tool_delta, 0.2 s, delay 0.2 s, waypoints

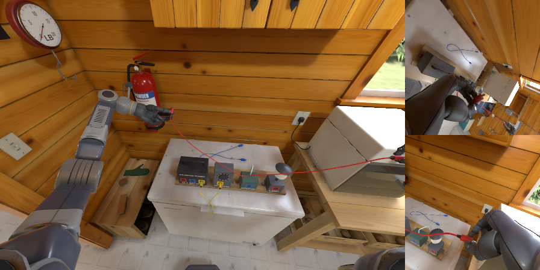R 606 331 269, -39 90 20, 5 -19 98, 2, tips 15 36 124, 16 59 126, 7 45 63, -10 43 56, -22 42 51. L -147 338 523, 97 -15 -20, -22 -89 -40, 7, tips 14 -43 123, 23 -67 125, 6 -64 125, -10 -43 56, -22 -42 51. Base. Head 0 42. Camera 828, 0 67 74, 100 0 0

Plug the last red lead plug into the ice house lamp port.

R500500499501500500498t501508498i502491497m500500500r500500500l500500500 L500500500499499500493t502485494i499510497m501508497r500500500l500500500 B500500500 E500500
